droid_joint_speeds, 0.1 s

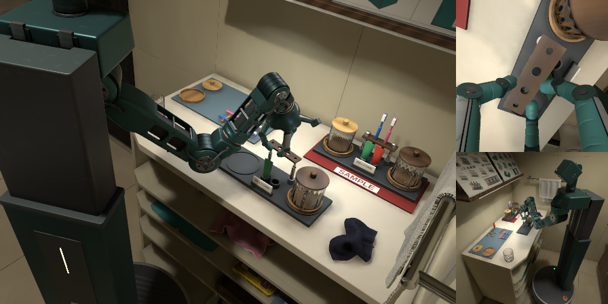R joints 69 42 106 23 -111 161, 294 -436 122, 1 -1 -100, -83 56 -1, 33, tips 0 -32 153, 18 10 150, -19 11 149. Torso joints 592. Base. Camera -616 -427 821, 77 12 -63, 22 -97 8

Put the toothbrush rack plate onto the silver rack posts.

[0.01, -0.02, 0.00, 0.00, 0.02, -0.01, 0.88, 0.000, 0.000, 0.000, 0.000, 0.000, 0.000, 0.000, 0.000, 0.000, 0.000, 0.000, 0.000, 0.00]
